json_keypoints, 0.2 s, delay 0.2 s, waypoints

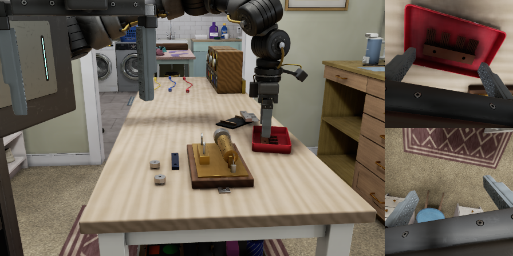R 501 -291 240, 0 0 -100, 71 71 0, 110. L 619 297 47, 0 0 -100, 15 -99 0, 106. Camera 700 -572 307, -29 91 -30, 95 31 0
{"right": {"points": [500.5, -291.0, 359.9, 454.7, -336.8, 239.7, 546.5, -244.7, 240.0]}, "left": {"points": [618.6, 297.0, 166.9, 628.4, 234.8, 47.0, 609.0, 359.1, 46.9]}}

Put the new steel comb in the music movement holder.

{"right": {"points": [500.3, -291.3, 359.8, 454.5, -337.0, 239.7, 546.3, -244.9, 240.0]}, "left": {"points": [601.4, 338.9, 225.9, 615.0, 277.3, 106.0, 586.6, 399.8, 105.8]}}
